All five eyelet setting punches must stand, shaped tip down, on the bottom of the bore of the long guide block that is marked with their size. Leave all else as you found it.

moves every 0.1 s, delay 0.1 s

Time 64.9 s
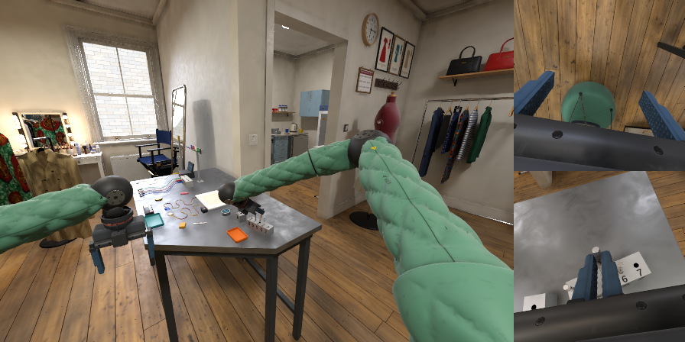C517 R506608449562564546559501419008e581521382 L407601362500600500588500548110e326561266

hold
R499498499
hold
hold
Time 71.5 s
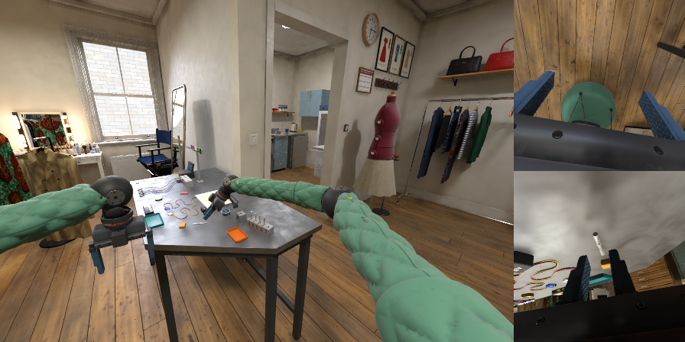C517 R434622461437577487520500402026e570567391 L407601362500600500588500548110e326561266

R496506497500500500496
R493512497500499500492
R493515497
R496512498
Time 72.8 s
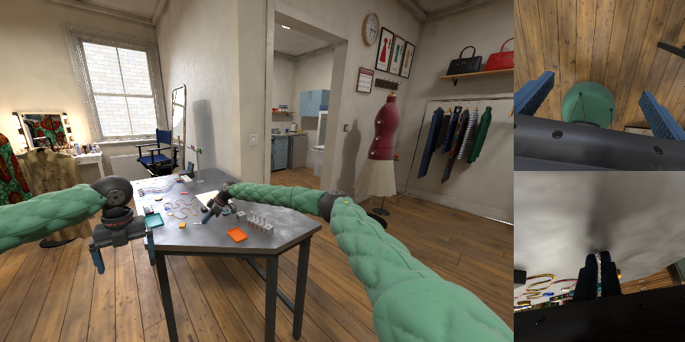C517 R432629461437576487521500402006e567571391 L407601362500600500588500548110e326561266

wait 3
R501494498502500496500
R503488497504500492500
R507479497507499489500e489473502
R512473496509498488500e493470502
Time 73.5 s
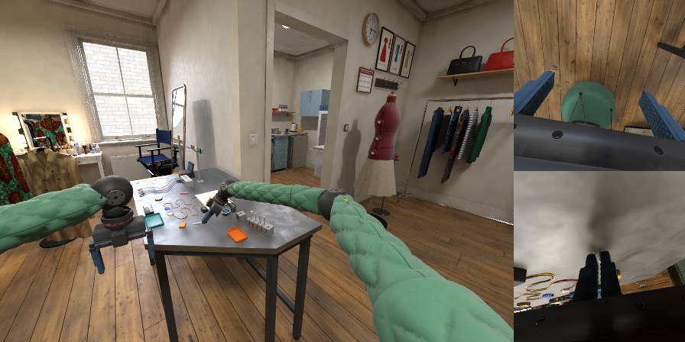C517 R432627460442581489521502402006e567565391 L407601362500600500588500548110e326561266

R520468494510497487500
R528469491510496485500
R537468489509496485500
R545469486508496485500
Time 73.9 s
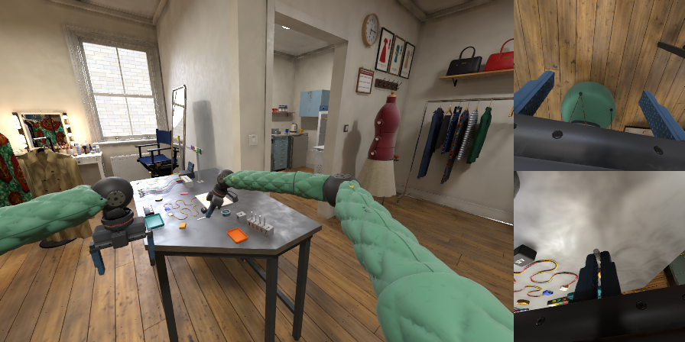C517 R442616458459591499526511404006e573551390 L407602362500600500588500548110e326562266

R552472484508496486500
R553476483508495485500e525477491
R554481483507495485500e525479490
R552485483507496485500
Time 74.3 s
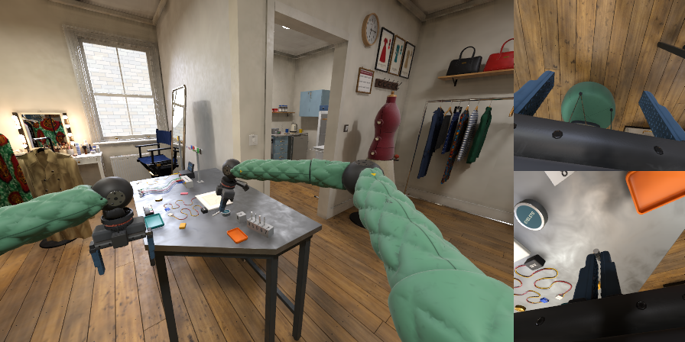C517 R462605452477597508535516408006e588540385 L407601362500600500588500548110e325561266

R553488484507496484500
R553490484506495484500
R553493485505495484500
R552496485505496484500
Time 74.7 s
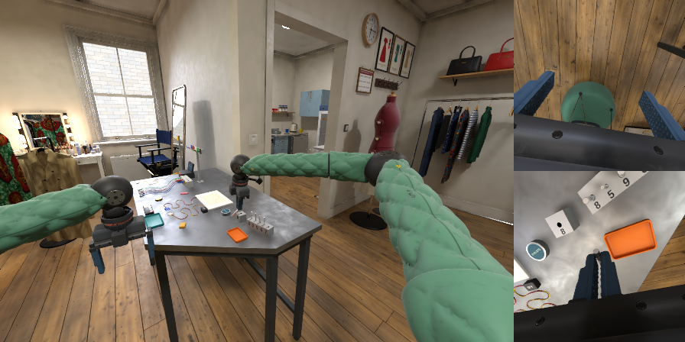C517 R484601446497599517544516412006e601535379 L407601362500600500588500548110e325561267

R554500486506496483500e520495490
R551502488505496484500e517496491
R544504490505495483500
R534506493504496483500
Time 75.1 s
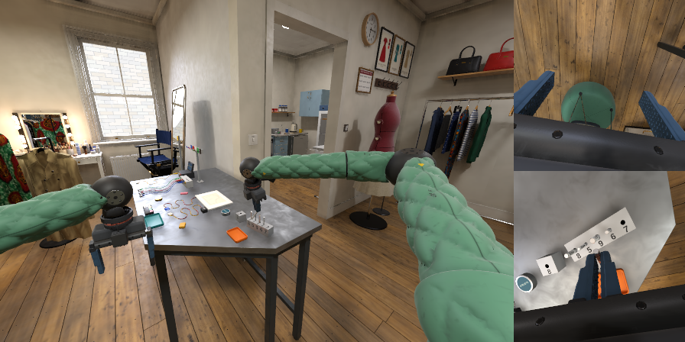C517 R505602441518595525552512416006e611533374 L406601362500600500588500548110e325561266

R522507497504497483500
R513507499504497484500
R507505499504498486500
R504504499503499489500
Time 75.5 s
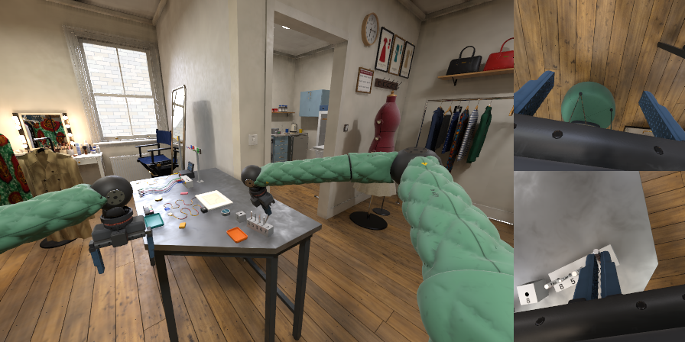C517 R514605440537587531558504419006e608532375 L406601362500600500588500548110e325561267

R502501499502500494500 L500498498
R501501499501500497500
R500499499
hold
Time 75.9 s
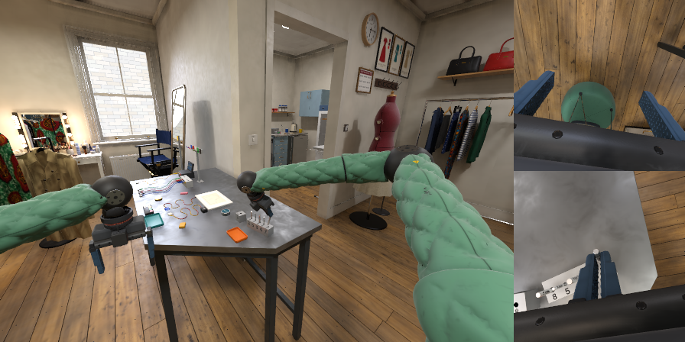C517 R514607440544583533559501419006e605531376 L406601362500600500588500548110e325561266

hold
hold
R500500499500500499500
R500502499499499499500
R499502499
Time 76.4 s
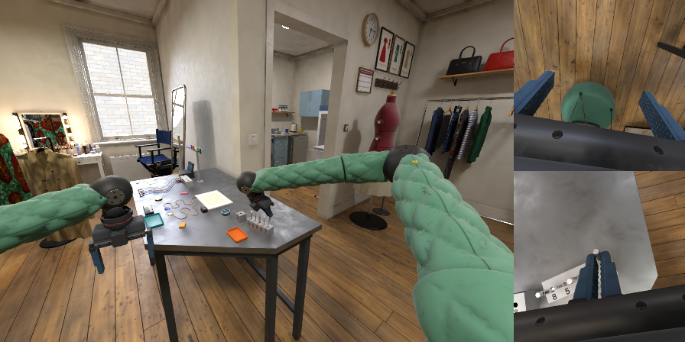C517 R514607440545583533559501419006e605531377 L406601362500600500588500548110e325561267

R499501498
R499500498
R499500498
R499500498
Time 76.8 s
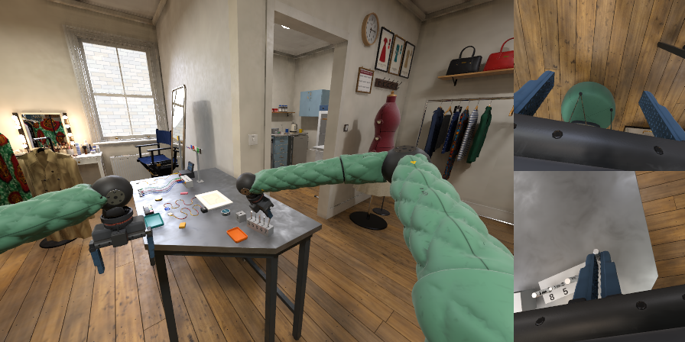C517 R514608440544583533559500420006e605532377 L406601362500600500588500548110e325561266

R499500498501500499500
R500500498501500498500
R500499499502500497500
R498499498505500494500
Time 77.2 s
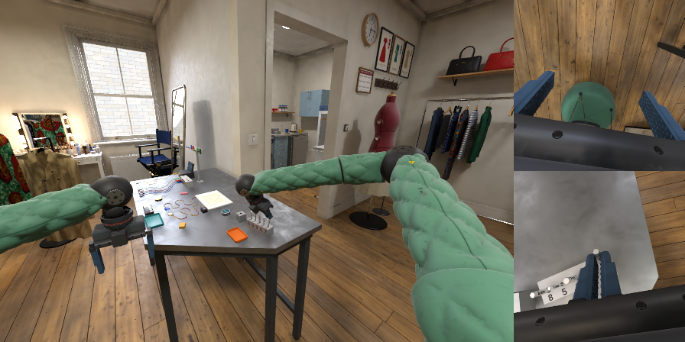C517 R514609440546582534559500420006e603532377 L406601362500600500588500548110e325561267

R496499496507500492500e477493508
R495500495508500490500e471494510
R495499495508500489500
R495500495507500490500
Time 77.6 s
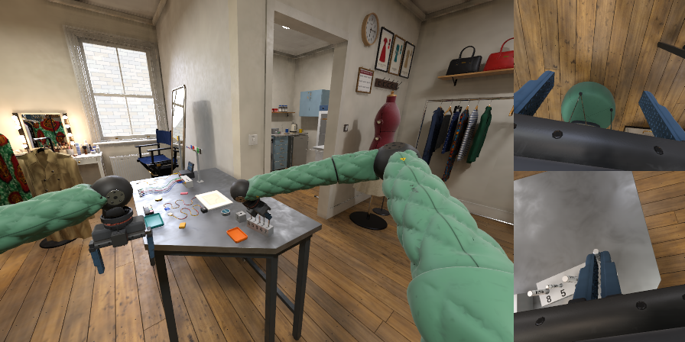C517 R513610439556572541559500419006e596529380 L406601362500600500588500548110e325561267

R496499496506500493500
hold
R500499498501500499500
hold
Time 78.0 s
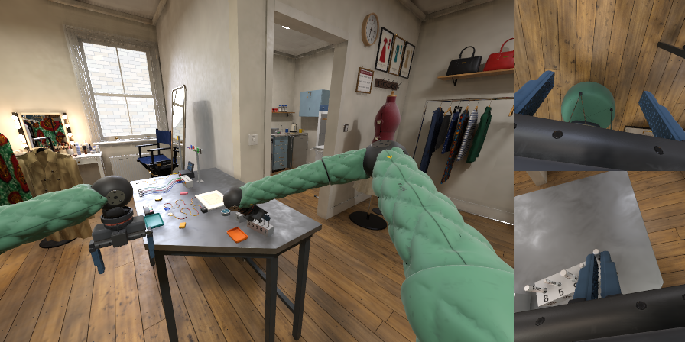C517 R512610438561565545559500420006e592528381 L407601362500600500588500548110e326561267

R500498499
R499498499
R499502499
R500506499
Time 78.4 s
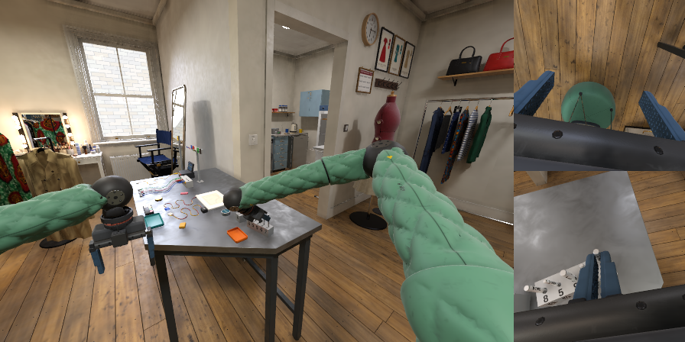C517 R512610438562564545559500419006e592528381 L406601362500600500588500548110e325561267

R500509499
R500509498
R500508498
R500504499500500500510
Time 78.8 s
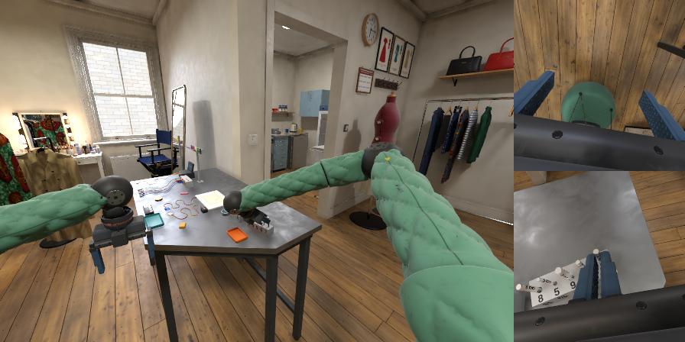C517 R512614438562565545559500419006e591530382 L407601362500600500588500548110e326561267

R499501499500500500507
hold
hold
hold
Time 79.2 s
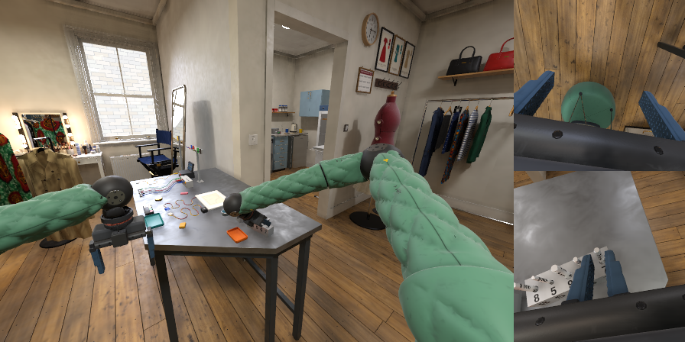C517 R512616438561565545559500419013e591531382 L407601362500600500588500548110e326561267

hold
hold
hold
hold
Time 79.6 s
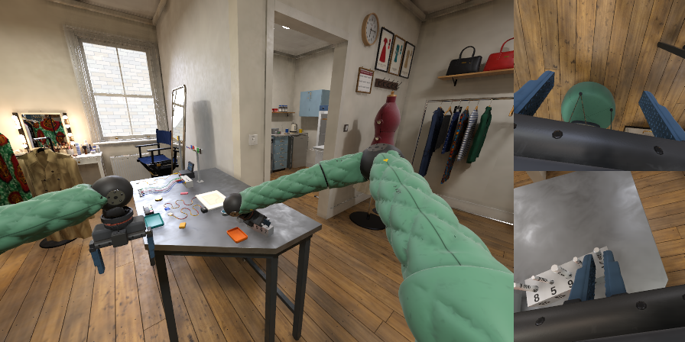C517 R512616438561565545559500419013e591531382 L407601362500600500588500548110e326561267

R499493498498500503500
R498488496496500506500
R495481494494500509500
R493478493492500510500
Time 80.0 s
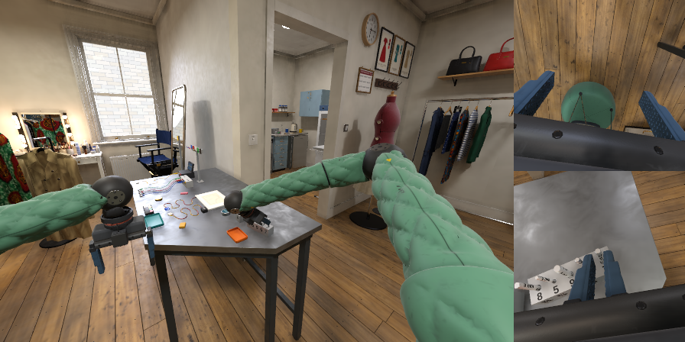C517 R511613438558570543559500420013e595530380 L407601362500600500588500548110e326561266

R489476492491500511500
R489478491491500512540
R487479489492500512540e503498498
R486480489492500511540
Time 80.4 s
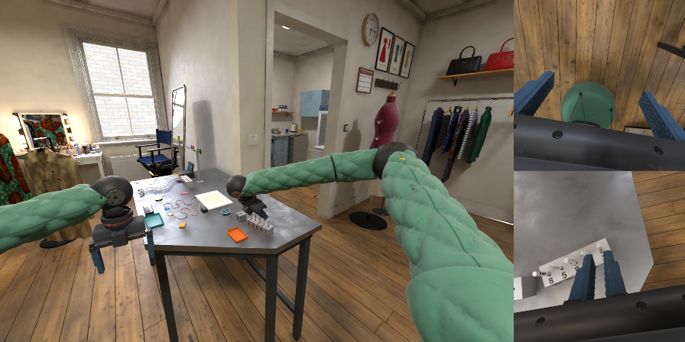C517 R507604435545583533559500420013e600529378 L406601362500600500588500548110e325561267

R485480488493500509540
R486481488494500508540
R488484490496500505540
R492488492498500503533
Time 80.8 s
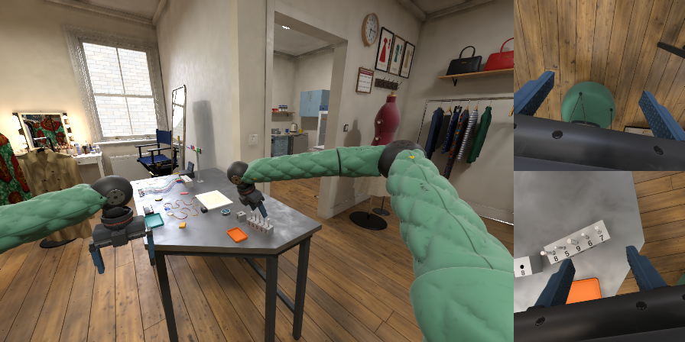C517 R501597430534591526560500420088e602527377 L406601362500600500588500548110e325561267

R495493495
hold
hold
hold
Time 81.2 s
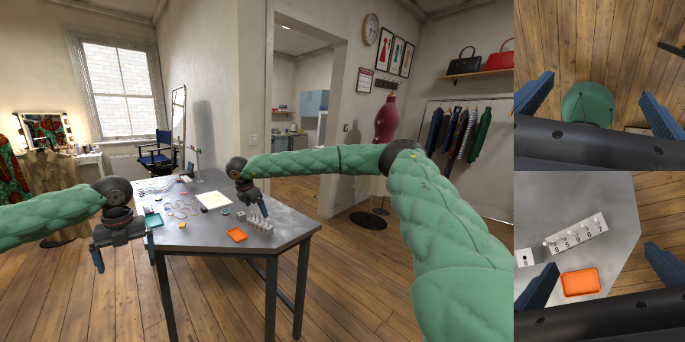C517 R499595429532591525560501420110e601527377 L406601362500600500588500548110e325561267

hold
hold
hold
hold
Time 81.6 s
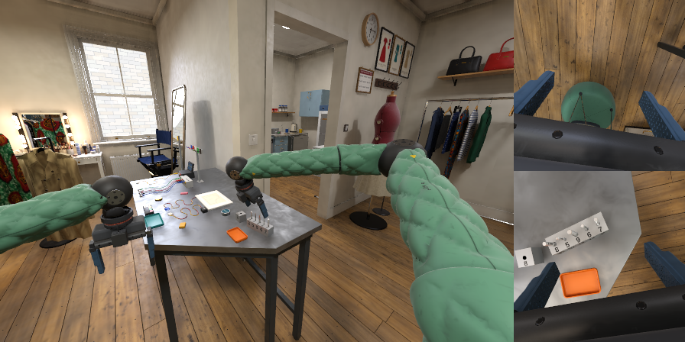C517 R499595429533591525560500420110e601527377 L406601362500600500588500548110e325561267

hold
hold
hold
hold
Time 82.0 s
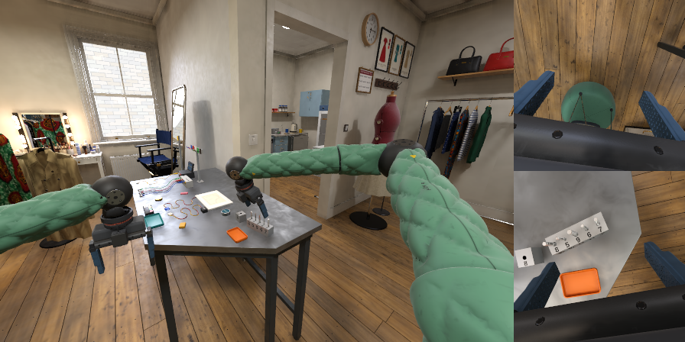C517 R499595429533591525560500420110e601527377 L406601362500600500588500548110e325561267

done
